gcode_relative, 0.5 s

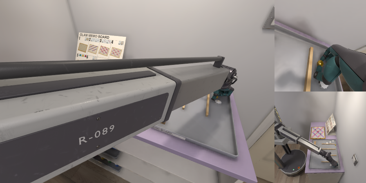R 875 -301 2, 0 0 -100, 93 -36 0, 3, tips 18 31 104, 18 64 105, 7 33 80, -8 30 72, -17 31 63. Base. Camera 162 -204 458, 69 42 -58, 51 -86 -1

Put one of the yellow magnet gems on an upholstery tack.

G91 G1 X-0.1 Y0.1 Z15.0 A0.0 B0.0 C0.0 S0.1
M100 (middle) 0.1 -0.2 -5.2
M100 (ring) 0.3 -0.8 -5.2
M100 (little) -0.9 -0.3 -2.9
